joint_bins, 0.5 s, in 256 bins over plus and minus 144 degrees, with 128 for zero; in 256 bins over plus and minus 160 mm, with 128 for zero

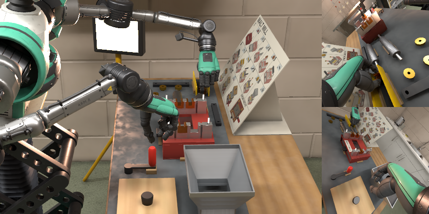R joints -26 82 43 132 88 -63 3, 415 -270 203, 0 0 -100, 82 57 0, 18, tips 15 31 124, 23 63 125, 6 64 125, -10 40 66, -21 39 60. L joints 84 37 -86 36 124 -81 -100, 598 307 36, 0 1 -100, 3 100 1, 7, tips 15 -30 124, 18 -61 126, 7 -44 68, -9 -40 60, -21 -40 54. Torso joints 215. Base. Camera 385 -1299 858, 3 87 -49, 100 -4 0

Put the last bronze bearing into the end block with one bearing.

128 128 128 128 128 128 128 49 128 128 128 128 128 128 128 128 128 128 128 128 128 128 128 132 131 125 134 130 128 132 0 129 128 128 128 128 128 128 128 125 127 128 127 128 127 126 128 128 128 128
